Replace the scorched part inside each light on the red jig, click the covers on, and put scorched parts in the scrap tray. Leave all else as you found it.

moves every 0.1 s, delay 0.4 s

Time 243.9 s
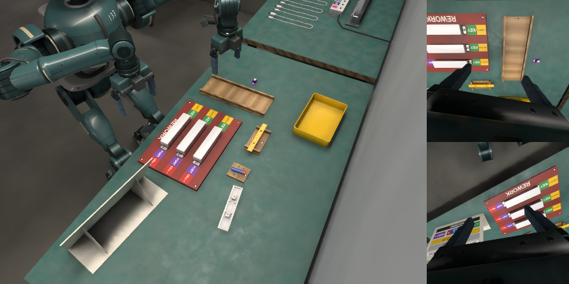C552 R444676421499600500568501574110e370632404 L516676471500600499567500574110e497633546

B551481519
B545483517
B539486515
B532488512
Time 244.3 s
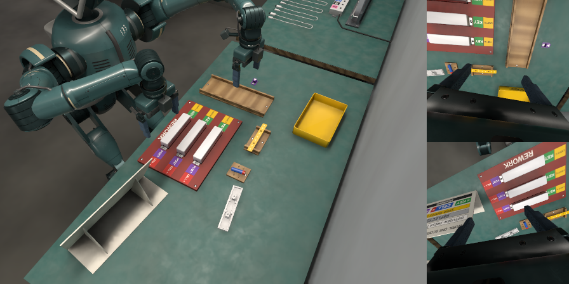C552 R464676401499600500562501578110e392632378 L532676456500600500562500579110e509633529

B525491509
B517493506
B510496504
hold
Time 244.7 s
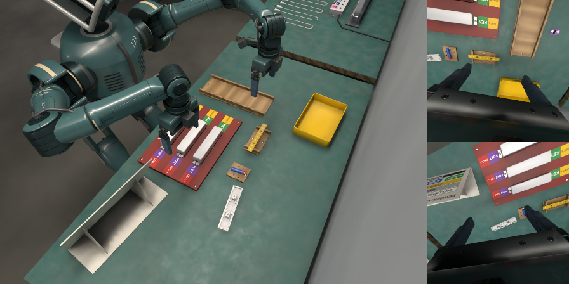C552 R479676387499600500558501581110e410632360 L545676446500600500558500582110e518633516

hold
hold
hold
hold
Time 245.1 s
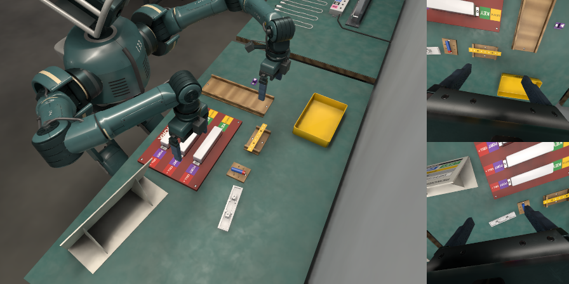C552 R485676382499600500557501582110e417632353 L549676442500600500556500583110e522633511

R496500494 L493505497500494500460
R490500486 L485510494500487500460
R483500474 L477517490500479500460
R478500465 L470521486500472500460
